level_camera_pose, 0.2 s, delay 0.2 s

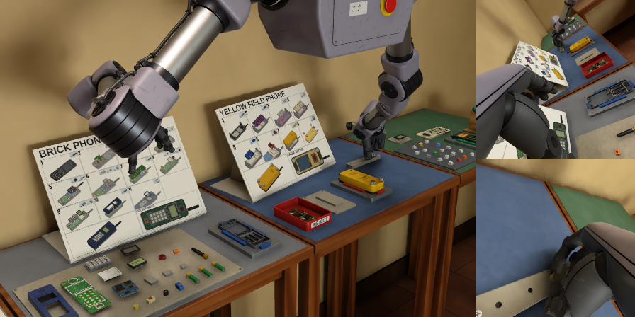R 431 757 1912, 0 100 0, 21 0 98, 1, tips 15 34 107, 22 58 109, 5 43 71, -11 40 63, -27 38 57. L -222 498 1300, 14 98 11, -64 17 -75, 96, tips 15 12 123, 26 -105 124, 5 -106 125, -16 -106 122, -40 -102 103. Base. Camera 767, -1 36 93, 100 3 0
R608689728500600500521500598001t500500500i500500500m500500500r500500500l500500500 L444625575514598511436517425096t500500500i500500500m500500500r500500500l500500500 B500500500

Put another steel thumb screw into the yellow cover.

R608685728500600500521500598000t501504499i499492497m500500495r500501495l500500497
